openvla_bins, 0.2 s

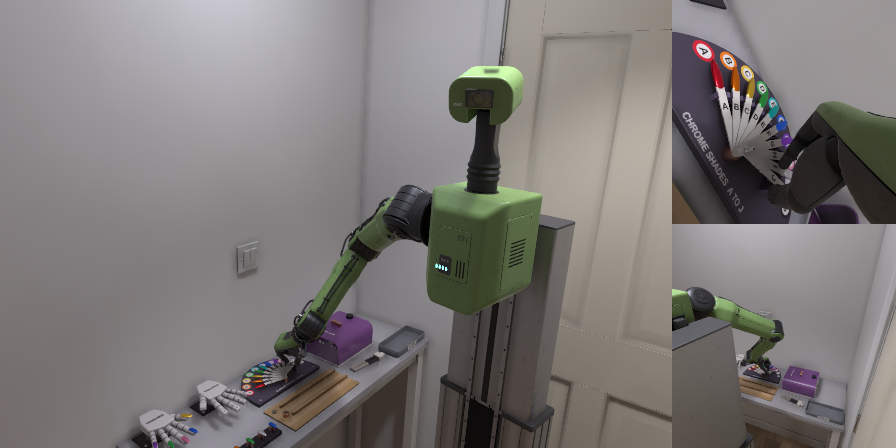R -142 438 1592, 15 77 62, -92 -11 37, 10, tips 15 29 124, 15 65 125, 7 44 74, -10 41 66. Base. Camera 902, 3 -96 -26

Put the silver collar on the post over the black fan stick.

129 123 127 128 128 129 27 128 128 128 128 128 128 128 128 128 128 128 128 128 128 128
